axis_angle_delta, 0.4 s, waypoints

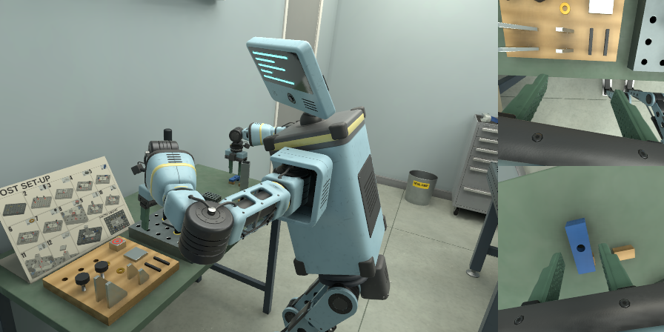R 583 -452 26, -1 1 -100, -100 3 1, 44. L 378 402 208, 13 -2 -99, -22 -98 0, 80. Base. Camera -217 1086 719, 40 -85 -35, -89 -45 6

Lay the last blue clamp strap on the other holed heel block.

right position: 0.0 -0.1 -0.2; rotation: -0.96 -0.12 -0.26 0.3
left position: 0.0 0.0 0.0
base: 0.0 0.0 0.0
